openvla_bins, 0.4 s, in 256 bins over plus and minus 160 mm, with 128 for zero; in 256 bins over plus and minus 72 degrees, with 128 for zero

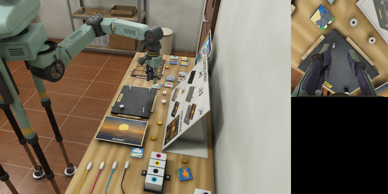R 38 -96 1166, -1 78 62, 55 52 -65, 34. Base. Camera 757, 1 -78 -62

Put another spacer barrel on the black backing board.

173 137 138 128 160 153 93 128 128 128
